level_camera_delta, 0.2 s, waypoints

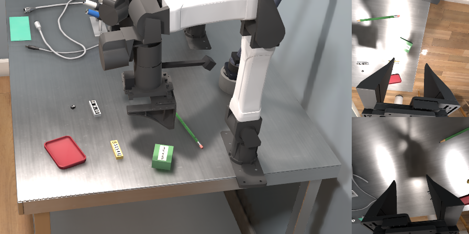R -6 837 1341, 3 100 1, 22 0 -98, 75. L 54 773 1017, 7 100 4, 16 3 -99, 75. Camera 939, 6 61 79, 100 -9 0

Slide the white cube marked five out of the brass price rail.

L500500500500500500483
